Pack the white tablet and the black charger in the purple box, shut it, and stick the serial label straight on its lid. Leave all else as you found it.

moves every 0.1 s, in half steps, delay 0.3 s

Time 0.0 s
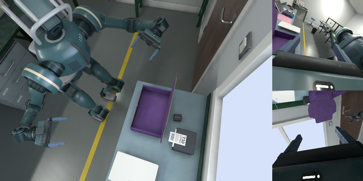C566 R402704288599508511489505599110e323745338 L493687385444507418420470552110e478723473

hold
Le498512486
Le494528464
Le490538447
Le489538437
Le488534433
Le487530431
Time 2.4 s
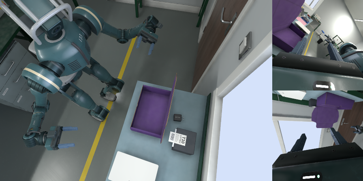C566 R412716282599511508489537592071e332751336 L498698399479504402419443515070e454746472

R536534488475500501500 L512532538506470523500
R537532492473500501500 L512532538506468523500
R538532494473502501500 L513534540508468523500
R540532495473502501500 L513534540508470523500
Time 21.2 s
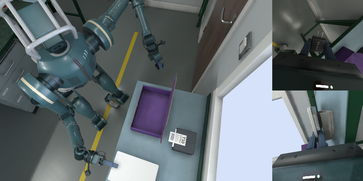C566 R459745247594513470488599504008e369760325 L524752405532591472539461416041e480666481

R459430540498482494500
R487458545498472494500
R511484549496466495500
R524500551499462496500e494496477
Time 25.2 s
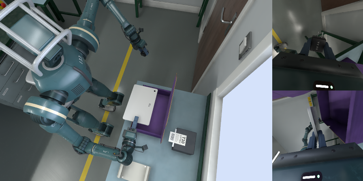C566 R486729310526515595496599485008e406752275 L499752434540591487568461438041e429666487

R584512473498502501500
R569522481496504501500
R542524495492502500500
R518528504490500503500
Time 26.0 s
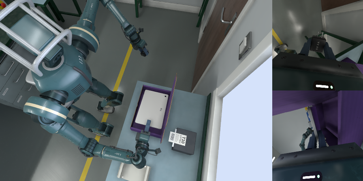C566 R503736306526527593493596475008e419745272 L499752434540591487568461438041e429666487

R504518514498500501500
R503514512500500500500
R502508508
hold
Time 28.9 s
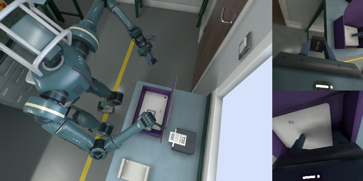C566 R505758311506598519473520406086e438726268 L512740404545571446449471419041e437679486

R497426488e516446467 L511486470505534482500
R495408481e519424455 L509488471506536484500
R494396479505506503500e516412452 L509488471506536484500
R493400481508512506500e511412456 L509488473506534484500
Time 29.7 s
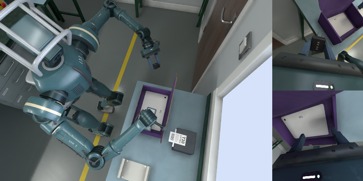C566 R503730306503598522465521409086e443704256 L516735392530567432411493454041e446696482

R496464493518530514500 L509490473505534482500
R496464495518530514500e492488488 L507490471506532484500
R496464493518530514500e489480482 L499496467511522493500
R498462492521528515500e487484483 L492502465515508500500
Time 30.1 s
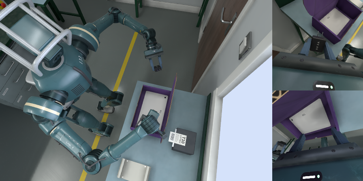C566 R502723305499594534447528420086e442699253 L518733387521567429403504475041e451702478

R498462492521528515500 L488504462518500504500
R498464492518528514500 L486506462518500504500
R498462492518530514500 L488504462518500504500
R498462494520530513500 L488506462516500504500
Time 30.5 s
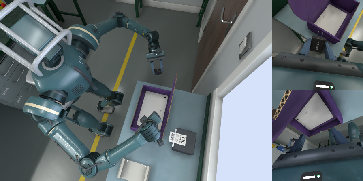C566 R502714303498588548427531440086e440696249 L518733379514573433401509488041e460708470

R498464492521530515500 L488504462516500504500
R498464492519528516500 L486504462518500504500
R498462492519528516500 L486504462518500504500
R498462492518528514500 L486506462518500504500
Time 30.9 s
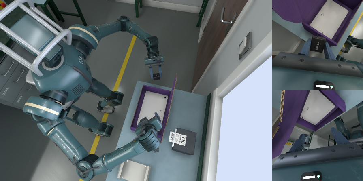C566 R501707302501580560413530461086e437695247 L515734371512581442401507490041e467709462

R500462492520528513500 L488506462518500505500
R500462492520530513500 L488504462518502505500
R500462492520530513500 L486504464518502504500
R500462492518528514500 L486504464518500504500
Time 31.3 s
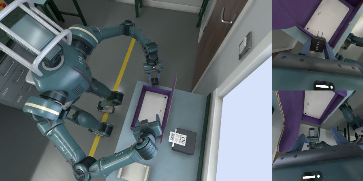C566 R501699300506572569404523484086e434695244 L513735363509588453401506491041e475710452

R501462489518528514500 L486504464516500504500
R503462489519528516500 L488504462516500504500
R514460484519528516500 L486504462518500504500
R530456479518526512500 L486502462518500504500
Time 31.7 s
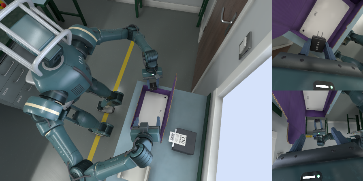C566 R501692299513564576401515504086e432695242 L510735357507593463400504492041e480709444

R558458468513520509500 L488502462518500504500
R579468462507510504500 L488506462516500504500
R578494466 L489516466516500504500
R562518475 L490526472513502503500
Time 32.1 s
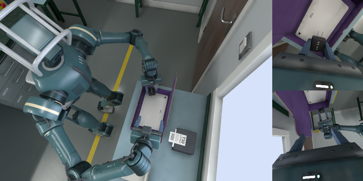C566 R507682294523555580403503526086e432692242 L507736348503597477400502492041e486707429

R535520484 L493534481
L497540488502500501500
L498542494
L501540496
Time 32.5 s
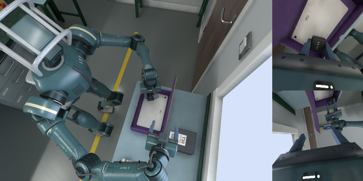C566 R520682288523554581404501527086e440687248 L506740342501599485400500493041e488706421

L499526498
hold
hold
R507514519500502500460 L502512499
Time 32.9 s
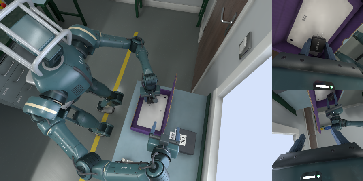C566 R520683288523554581404502527086e441687249 L505749341501599486400500493041e486710420

R512528538500502500460 L502524501
R516534550500500500460 L501532502
R515532548500500500462 L501532502
R515534548 L500532500
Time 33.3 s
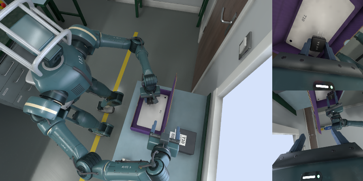C566 R521686292524554580404502528076e441689250 L506751341501599486400500493041e486711420

R514532544 L502530501
R508520529 L502518499
L500506500
hold
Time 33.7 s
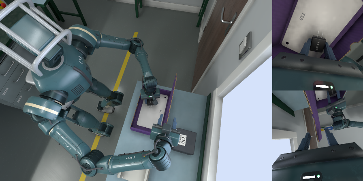C566 R524692302524554580404502527040e443693252 L506758341501599486400500493041e485714420

hold
R500500500494500485470 L500500500502500499523
R498500501490500470500 L500498500
R496500499490500463500 L501480502
R496500499490500463500 L499458504
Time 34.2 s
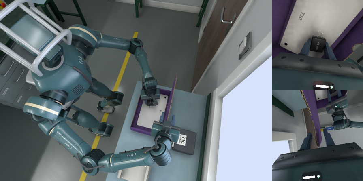C566 R525693303525554580404503528038e442694252 L506759341501599486400500493041e485714420

R494500502488500462500 L498438507
R494500502488500462500 L494430510498500499500
R494500502489500461500 L499426521494502493500
R494500502489500461500 L510430537491504488500
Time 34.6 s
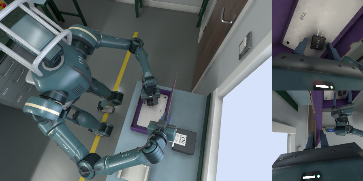C566 R524693303538552576408529526009e436699247 L506753342501599487400500493064e486711421

R492502502489502459500 L528446550487506481500
R492502502489502459500 L543464559483508476500e481498582
R492504502487502460500 L550478561480508472500
R494504502487502460500 L552478562479508470500
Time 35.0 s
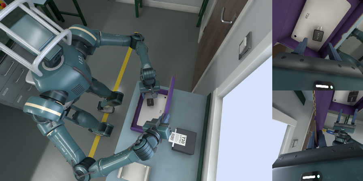C566 R522694304551546573419554522009e430704243 L507738347507598481400506494064e486706430

R494506502489502461500 L550478561479510470500
R494506502489500461500 L550478561480510472500
R494508502489500459500 L550478563480508472500
R494508502489500459500 L553474558480508472500
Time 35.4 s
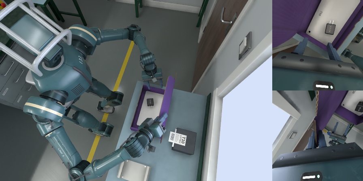C566 R520694304563536569437576517009e423710241 L517733360525591467403526498064e479706448

R494508502489502461500 L564462545480508472500
R496510501489502461500 L576450529480508472500
R496510501489500461500 L583442517480508472500
R498510501489500461500 L588444509481508474500
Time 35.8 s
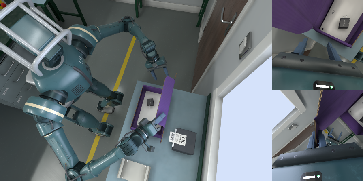C566 R519696305570524567457590512008e419714240 L525729371538581455409542499064e471705460

R498512501489500461500 L580468491485506481500
R498512501488500462500 L566494476491502488500
R498512501488500462500 L538506479496500493500
R498512501489500461500
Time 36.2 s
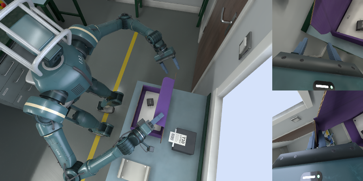C566 R518697305575510566483598505008e413720241 L542718376549565442419559497064e469704463

R498514501489500461500
R501514502488498464500
R501514502489498466500
R501510504491498465500e510568589
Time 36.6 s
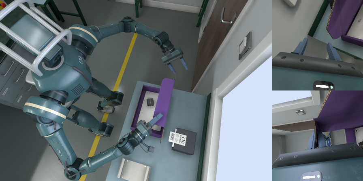C566 R517699305575492565515599496007e409732248 L551717373552559438423564496064e472706458

R501510502494498477500e512560588
R501508502497498490500e508532554
hold
hold
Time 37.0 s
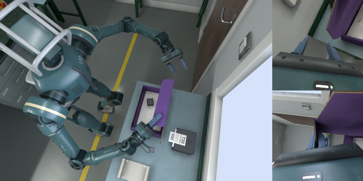C566 R517701305571478567539592489007e410745263 L551717373552559439423564496064e472706458

R502500501507500517540
R504494501511500532540
R504488501512498538540
R504488501512498538540
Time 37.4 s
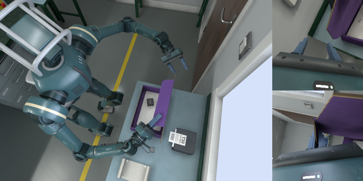C566 R517701305571477567541591488007e410746265 L551717373552559439423564496064e472706458

R502488499512500538537
R502488499511500539500
R500486500512500538500
R496486495512500536500
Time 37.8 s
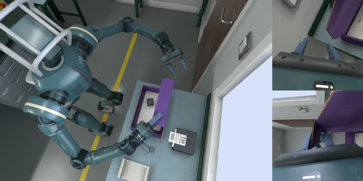C566 R518699305575492566514599496043e411736253 L551717373552559439423564496064e472706458

R472488474510500528500
R445488451505500519500
R428494433503500518500e428480457
R426504427501498520500
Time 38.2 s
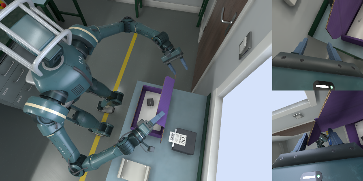C566 R518697305575505565490599503066e414730248 L551717373552559439423564496064e472706458

R445516434502498529500
R462524446501498535500
R473528453502500539500
R475530455502500539500
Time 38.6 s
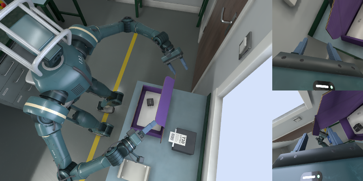C566 R503696290573517566473596505066e399723237 L551717373552559438423564496064e472706458

R475530455501500541500
R480528456500502539500
R494526456501510535500
R509526458502520529500
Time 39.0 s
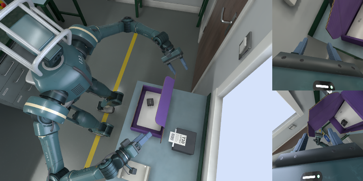C566 R498701282567533566451587506066e396717234 L551717373552559439423564496064e472706458

R530522465499530521500
R544516471499536513500
R549512476498538509500
R549512476498538509500
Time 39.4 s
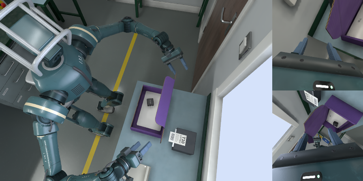C566 R497707273561549562431572511066e396712231 L551717373552559439423564496064e472706458

R549512476498538507500
R552514478498538507500
R556524487498532507500
R559532496499524504500
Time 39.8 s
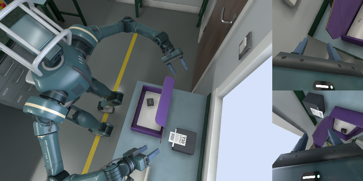C566 R507710267571555544431566528066e400711231 L551717373552559439423564496064e472706458

R540524502499512502500
hold
R502500499
hold
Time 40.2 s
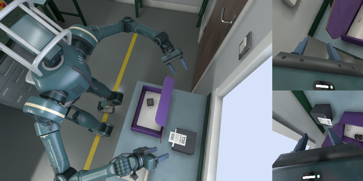C566 R520716265576559526436564544066e411713236 L551717373552559439423564496064e472706458

R502504501 L503502497500500500503
R516514506 L510512485
R532526512 L521524471
R542532516 L527532464
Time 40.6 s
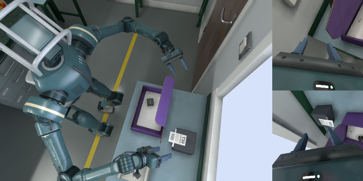C566 R521716264576559525436564544066e411713236 L551717373552559439423564496064e472706458

R535530515500504500500 L523530469500498500500
R506520513499516498500 L496518486499484498500
R473508514501530496500 L471510506498470499500
R452502515501538496500 L452502515497462497500
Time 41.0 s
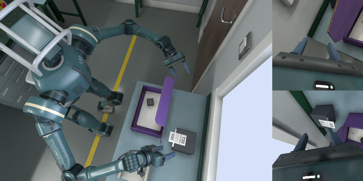C566 R526720267576560525436563544066e415714239 L555721368552559439423563496067e475708453

R450500516501538496500 L450500516497462497500
R455502525501538496500 L447500504497462497500
R458500536501536496500 L446500492495464497500
R468500550503524497500 L448498477494476500500
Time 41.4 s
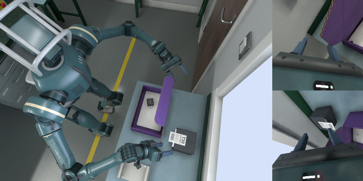C566 R521723269581558508449565556066e411719239 L550724369565558451427565479066e472711456

R483502552 L458502468496490501500
R499500550502494501500 L470500458499506502500
R509494549501482502500 L479496454501518502500
R515488539501470504500 L491488459501530504500
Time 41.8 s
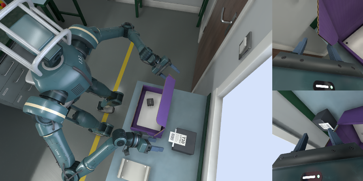C566 R514723274583555491463566565066e411722241 L541723368575555464434566464066e471715454

R516484529501464504500 L497482468501536504500
R515478517501460504500 L502478477501540504500
R513478511501460504500 L504478482501540504500
R510478508503462503500e506480490 L505478486501538504500
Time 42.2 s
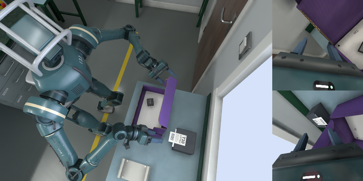C566 R514722283582557500455565561066e415723243 L536723360570557457430565471067e473715451

R509480510501462504500 L502480485502538501500
R509482512501462502500 L500480485502540501500
R509480512501460502500 L499482488502540501500
R507486511499460504500 L499486488503538503500
